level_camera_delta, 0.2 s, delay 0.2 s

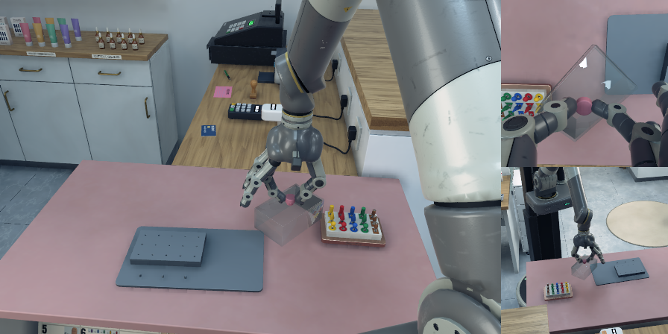R 94 535 711, 0 100 0, -99 0 11, 17, tips 0 -22 175, 30 96 176, 0 18 177, -30 98 175. Base. Camera 697, 1 55 84, 100 -1 0

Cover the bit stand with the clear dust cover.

R557500521500533499485t500513495i500500500m500482493r500496501
